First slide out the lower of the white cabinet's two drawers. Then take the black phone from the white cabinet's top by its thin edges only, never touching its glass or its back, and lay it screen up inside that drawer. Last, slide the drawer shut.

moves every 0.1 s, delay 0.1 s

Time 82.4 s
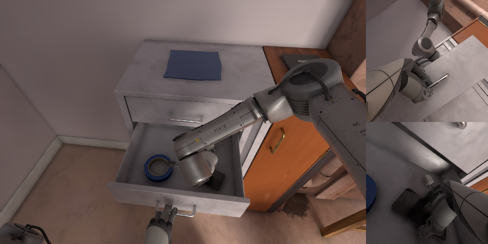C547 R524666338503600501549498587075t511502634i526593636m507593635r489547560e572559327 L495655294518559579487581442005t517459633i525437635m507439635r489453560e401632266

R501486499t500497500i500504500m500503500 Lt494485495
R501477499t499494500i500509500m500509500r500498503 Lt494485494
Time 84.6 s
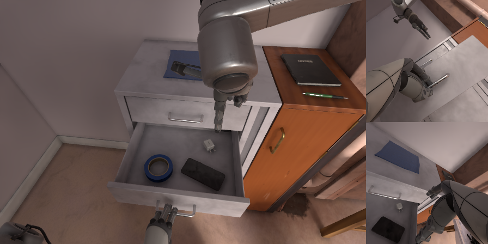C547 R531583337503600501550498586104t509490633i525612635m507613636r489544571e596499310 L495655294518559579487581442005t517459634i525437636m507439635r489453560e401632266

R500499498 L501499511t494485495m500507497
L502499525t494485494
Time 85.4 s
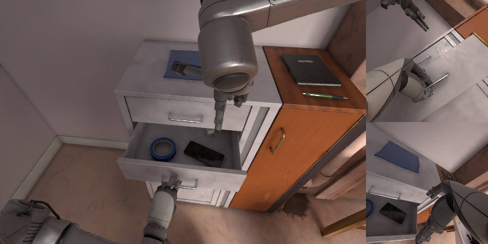C547 R531583337503600501550498586104t509490633i525612635m507613636r489544571e596499310 L498655320518559578487581442003t517459634i526439635m507440634r489453560e402627281

L507496556t494485495i499501500m499503499e506486528
L507496554t501485495i499503499e507486527
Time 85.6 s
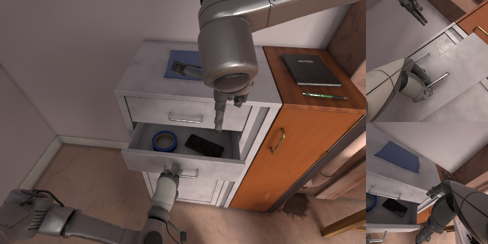C547 R531583336503600501550498586104t509490633i525612635m507613636r489544571e596499310 L499656335518559579487581442000t517458633i525442634m507444632r489453560e404623289

L506496547t501485495e507487524
L505496539t501484495e507489520
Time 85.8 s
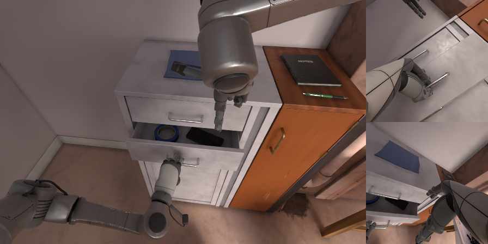C547 R531583336503600501550498586104t509490633i525612635m507613636r489544571e596499310 L500656343518559579487581442000t517458634i525442634m506445632r489453560e405622292

L504496530t501484494i499502499m500501499
L503496524t501484494
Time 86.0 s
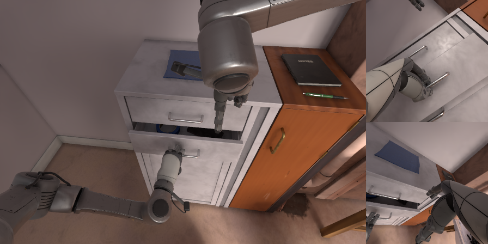C547 R531583336503600501550498586104t509490633i525612635m507613636r489544571e596499310 L501656352518559579487581442000t517458634i525443634m506445633r489453560e406620295

L503496518t501484494
L502496513t501484494
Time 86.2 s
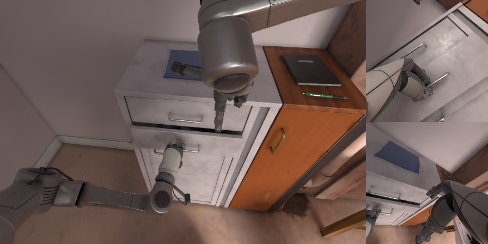C547 R531583336503600501550498586104t509490633i525612635m507613636r489544571e596499310 L502656358518559579487581442000t517458634i524443633m506445632r489453560e408618298

L502496509t501484494
L501496507t501484494
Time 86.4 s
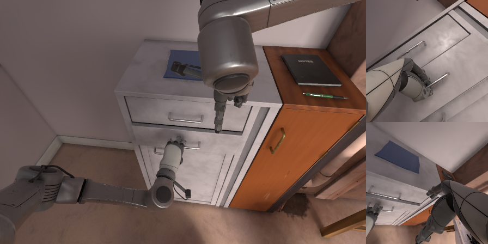C547 R531583336503600501550498586104t509490633i525612635m507613636r489544571e596499310 L502656361518559579487581442000t517459634i524443633m506445632r489453560e408618299

L501496506t501484494
L501496506t501484494i500501500
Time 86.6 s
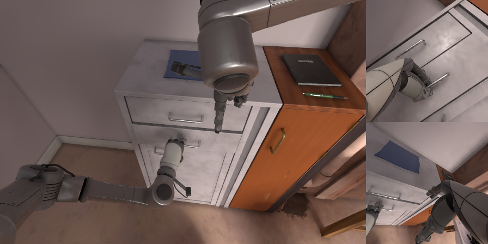C547 R531583336503600501550498586104t509490633i525612635m507613636r489544571e596499310 L502656362518559579487581442000t517459634i524443633m506445632r489453560e408618299

L501497505t501483494
L501497503t501483494
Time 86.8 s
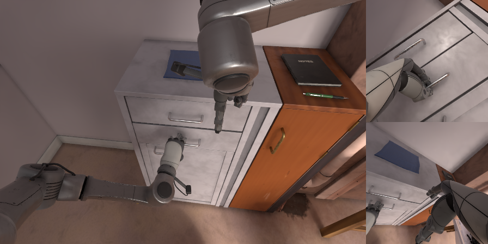C547 R531583336503600501550498586104t509490633i525612635m507613636r489544571e596499310 L503656364518559579487581442000t517459634i524443634m506445632r489453560e409617300

Lt501483494
Lt501483494
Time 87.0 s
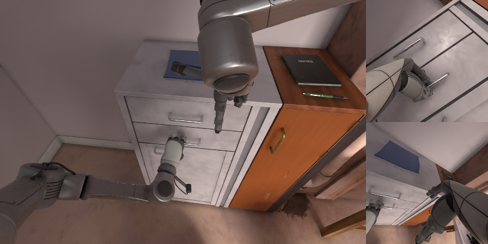C547 R531583336503600501550498586104t509490633i525612635m507613636r489544571e596499310 L503656364518559579487581442000t517459634i524443634m506445632r489453560e409617300

Lt501483494
Lt501483494
L500499499t501483494
Lt501483494
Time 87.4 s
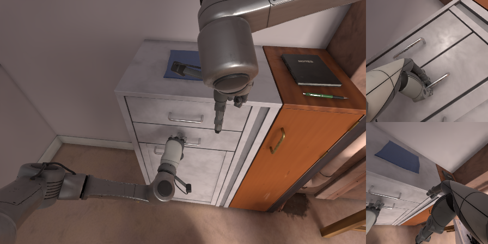C547 R531583336503600501550498586104t509490633i525612635m507613636r489544571e596499310 L503656364518559579487581442000t517459634i524443634m506445632r489453560e409617300

Lt500483493
Lt500484494i500501499
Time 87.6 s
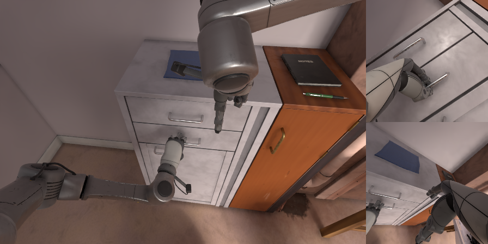C547 R531583336503600501550498586104t509490633i525612635m507613636r489544571e596499310 L503656364518559579487581442000t517458633i525443633m506445632r489453560e409618300

L500499499t500484494
Lt500485494
Lt500485495
Lt500485495
Lt500487495
L501497500t500494498i500501500m500501500
L501495501t500500499i500499500m500499500
